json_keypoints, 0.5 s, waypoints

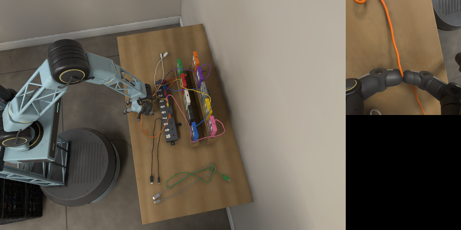R 577 180 23, -17 5 -98, -94 28 18, 0, tips 0 -13 158, 30 95 176, 0 8 161, -30 95 176. Base. Camera 737 -374 1420, 2 35 -94, 100 -6 0
{"arm": {"points": [597.5, 174.1, 141.4, 586.7, 177.3, 21.5, 567.9, 183.0, 25.0], "thumb": [0.0, -12.8, 158.3], "index": [30.3, 94.9, 175.9], "middle": [0.0, 7.8, 160.5], "ring": [-30.3, 94.8, 175.9]}, "base": [0.0, 0.0, 0.000]}

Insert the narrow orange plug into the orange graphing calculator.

{"arm": {"points": [597.8, 174.5, 142.8, 599.1, 174.1, 20.7, 556.2, 187.0, 28.7], "thumb": [0.0, -24.9, 157.8], "index": [30.3, 124.7, 156.8], "middle": [0.0, 22.6, 160.0], "ring": [-30.3, 124.0, 156.8]}}
